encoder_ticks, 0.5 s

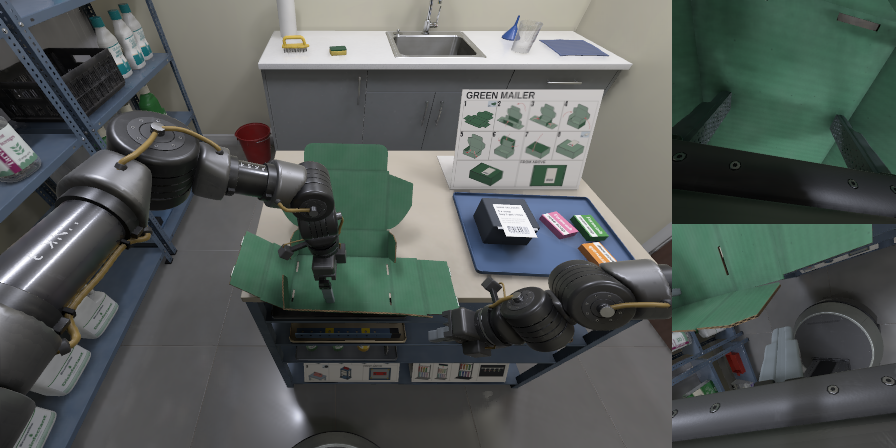R joints 80 57 -123 132 -25 -26 -33, 359 -209 910, 19 48 -85, -4 -87 -50, 0. L joints 89 1 -118 82 -55 4 80, 512 11 896, 0 -11 -99, 100 -5 0, 109. Torso joints 825. Base. Head 0 48. Camera 125 0 1520, 67 0 -74, 0 -100 0
2961,2696,645,3555,1765,1750,1668,0,3057,2061,701,2985,1419,2089,2956,109,825,0,0,2048,2047,2595

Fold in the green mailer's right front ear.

3016,2602,666,3414,1722,1893,1735,0,3040,2059,693,2969,1432,2087,2942,110,826,0,0,2048,2047,2595
